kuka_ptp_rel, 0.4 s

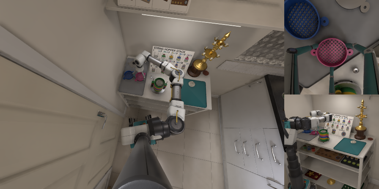R joints 82 27 -88 69 -97 85 -48, 623 -84 22, 0 0 -100, 0 -100 0, 105, tips 0 -57 199, 51 30 199, -51 30 199. Torso joints 377. Base. Camera 52 -15 1014, 33 -5 -94, -17 -99 0

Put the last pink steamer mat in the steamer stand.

PTP_REL {A1 2.50, A2 0.60, A3 -0.42, A4 1.35, A5 1.80, A6 1.53, A7 0.66}
GRIP(89.5)
